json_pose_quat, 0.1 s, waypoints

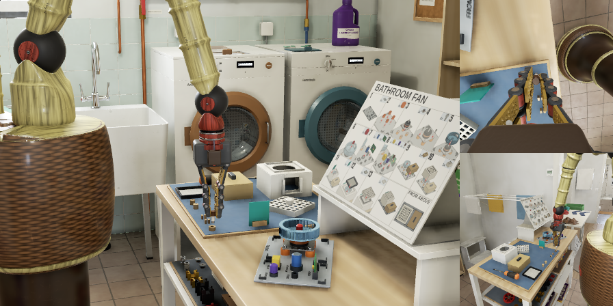R 325 -341 73, 1 0 -100, -87 48 -1, 11. Base. Camera -640 -1631 616, 60 76 -24, 78 -62 0
{"arm": {"position": [0.325, -0.341, 0.073], "rotation": [0.002, -0.508, 0.862, -0.003], "gripper": 0.011}, "base": [0.000, 0.000, 0.000]}

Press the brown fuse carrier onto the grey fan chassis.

{"arm": {"position": [0.291, -0.436, 0.088], "rotation": [0.001, -0.510, 0.860, -0.002], "gripper": 0.000}, "base": [0.000, -0.001, 0.000]}
